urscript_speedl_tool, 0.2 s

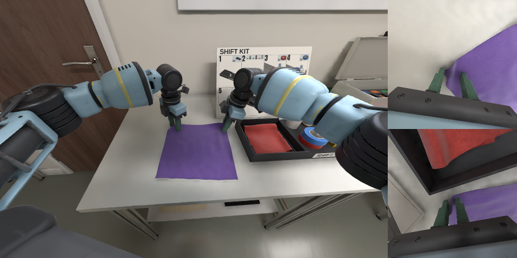R 129 367 403, -21 98 2, -5 1 -100, 16. L -81 371 418, 0 100 0, 67 0 -74, 36. Base. Head 14 43. Camera 386, 0 68 73, 100 0 0

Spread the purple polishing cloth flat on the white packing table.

speedl(in_tool([0.000, 0.000, 0.000, 0.00, 0.00, 0.00]), a=5) # right
rq_move(218) # right
speedl(in_tool([-0.001, 0.000, 0.002, 0.00, 0.00, 0.00]), a=5) # left
rq_move(158) # left
set_base([0.000, 0.000, 0.00])
set_head([0.00, 0.00])
